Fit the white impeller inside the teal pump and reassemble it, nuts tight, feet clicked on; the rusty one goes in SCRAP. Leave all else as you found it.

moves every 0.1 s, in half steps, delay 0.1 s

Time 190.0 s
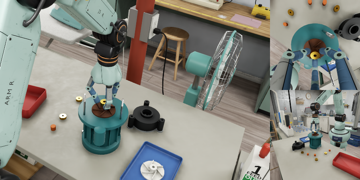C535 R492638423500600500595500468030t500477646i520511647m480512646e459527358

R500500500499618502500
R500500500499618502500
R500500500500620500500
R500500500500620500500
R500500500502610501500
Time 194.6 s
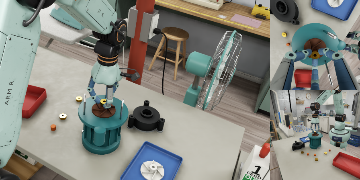C535 R492638423500600500437500422020t500482646i516509647m484509646e459527358

R501498498500532500500t500499500i501501500m499501500
R501500498500568500500t500497500i503502500m497502500
R500500500502600501500
R500500500502614501500
R500500500499618502500i502501500
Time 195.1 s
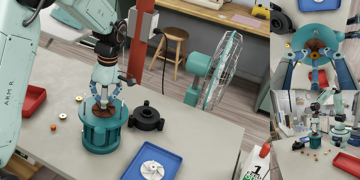C535 R492638422500600500413500450026t500479646i518510647m482511646e458527357

R500500500499620502500t500499500i501501500m499500500
R500500500500618500500
R500500500500620500500
R500500500502620501500
R500500500501618503500
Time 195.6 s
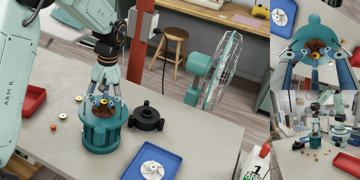C535 R492638422500600500423500564029t500477646i520511647m481511646e458527358

R500500500501620503500
R500500500500618500500
R500500500500618500500
R500500500499618502500
R500500500501620503500
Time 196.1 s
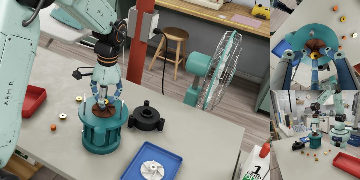C535 R492638422500600500523500597029t500477646i520511647m481511646e458527357

R500500500502618501500
R500500500500618500500
R500500500499618502500
R500500500500618500500
R500500500500620500500
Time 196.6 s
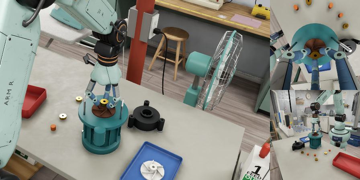C535 R492638422500600500597500523029t500477646i520511647m481511646e459527358

R500500500502620501500
R500500500502618501500
R500500500500618500500
R500500500500618500500
R500500500502620501500
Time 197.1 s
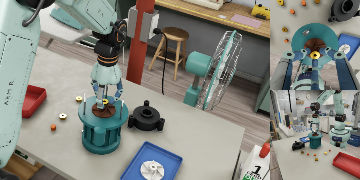C535 R492638422500600500572500431029t500477646i520511647m481511646e458527358

R500500500502620501500
R500500500499610502500
R500500500499570502500
R500500500500526500500
hold
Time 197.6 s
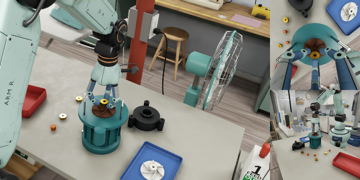C535 R492638422500600500474500403029t500477646i520511647m481511646e459527358

hold
R500500500500496500500t500504500i495497499m504498500
R500500500500494500500
R500500500500492500500t500504501i495497500
R500500500500482500500t500499500i500501500m504498500
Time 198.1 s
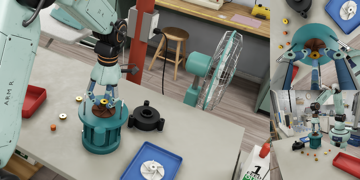C535 R492638422500600500474500403024t500480646i518510647m483510646e459527358

R500500500500442500500t500502499i496498498m503499499
R500500500500402500500t500507497i492495496m507496497
R500500500499384497500t500510496i489492494m511495494
R502500501501382498500t500509496i488491494m512495494
R500500500500380500500
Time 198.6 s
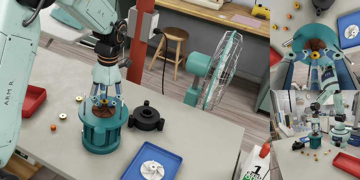C535 R492638422500600500536500407021t500481646i516510646m484508646e458527358

R500498500500380500500m512496494
R500498500498382499500
R500498500498382499500
R500500500500380500500
R500500500500380500500
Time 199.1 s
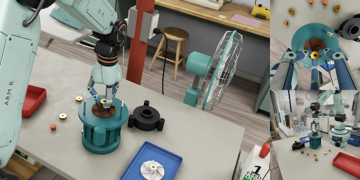C535 R492638422500600499600500491020t500482646i516510646m484508646e459527358

R499498502500380500500
R499498502500380500500i489490493m513497494
R500498500501380498500
R498498499501382498500
R498498499498380499500
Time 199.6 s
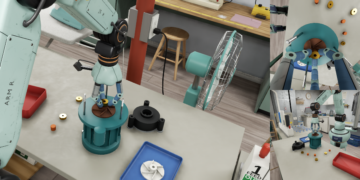C535 R492638422500600500552500586020t500482646i516510646m484508646e459527357

R498498499498380499500
R498498499500378500500
R498498499500380500500
R498498499499380497500
R498498499499380497500
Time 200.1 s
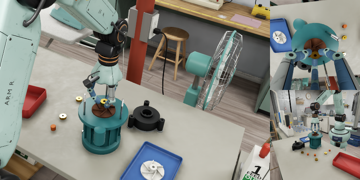C535 R492638423500600500445500584020t500482646i516510646m484509646e459527358

R499498497500380500500
R499498497500380500500
R499498497500382500500
R499498497499380497500
R501498498499380497500
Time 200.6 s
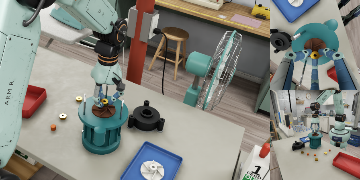C535 R492638423500600500401500487020t500481646i516509646m484508646e459527358

R501498498500388500500
R501498498500428500500
hold
R501498498500496500500
hold
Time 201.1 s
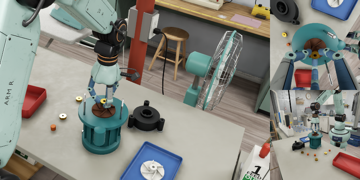C535 R492638423500600500437500422020t500481646i516509646m484508646e458527358

hold
R501500498500514500500t500506498i492493496m510498496
R501500498500534500500t500502499i497497499m504499499
R501498498500568500500t500499500i501501500m499500500
R503500499500602500500t500497500i502502500m497501500
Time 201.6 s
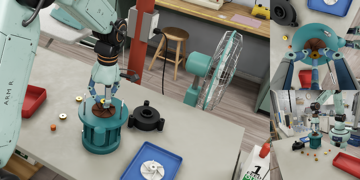C535 R492638423500600500424500434022t500480646i517509647m484509646e458527357

R500500500500616500500
R500500500499618502500
R500500500501618503500i501501500
R500500500502618501500
R500500500500618500500m499501500
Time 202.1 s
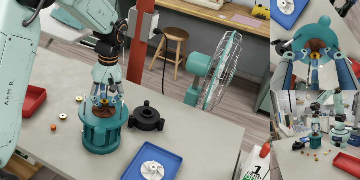C535 R492638422500600500406500535027t500478646i519511647m482510646e459527357

R500500500500620500500t500499500i501501500
R500500500499620502500m499501500
R500500500501620503500
R500500500500620500500
R500500500500618500500
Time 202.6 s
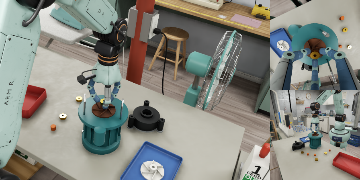C535 R492638422500600500479500598030t500477646i520512647m480511646e459527357

R500500500502618501500
R500500500502618501500
R500500500499618502500
R500500500499620502500
R500500500502618501500
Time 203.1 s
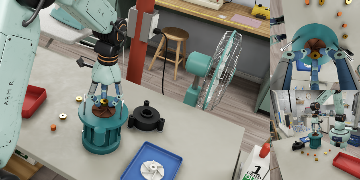C535 R492638422500600500584500554030t500477646i520512647m480511646e458527358

R500500500502620501500
R500500500500618500500
R500500500500618500500
R500500500500618500500
R500500500502618501500
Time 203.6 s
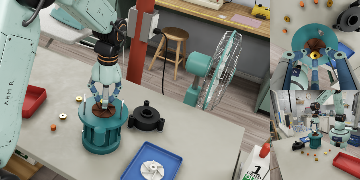C535 R492638422500600500585500448030t500477646i520512647m480511646e458527358

R500500500502618501500
R500500500499620502500
R500500500499620502500
R500500500500610500500
R500500500500568500500
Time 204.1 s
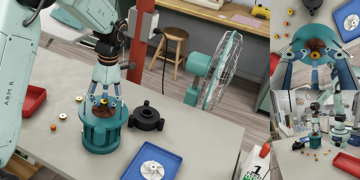C535 R492638422500600500492500400030t500477646i520512647m480511646e459527358

R500500500500526500500
hold
hold
R500500500500496500500t500505500i496497500m504498500
R500500500500494500500
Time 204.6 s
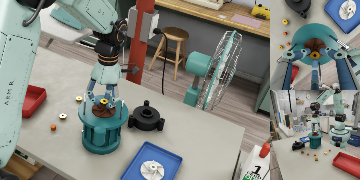C535 R492638422500600500472500404030t500477646i520512647m480511646e459527358

R500500500500492500500t500505500i496497500m504498500
R500500500500480500500t500499500i495497500m504498500
R500500500500442500500t500503498i496498498m503498498
R500500500501404498500t500507497i492495496m508496496
R500500500501386498500t500511496i488492493m513495494
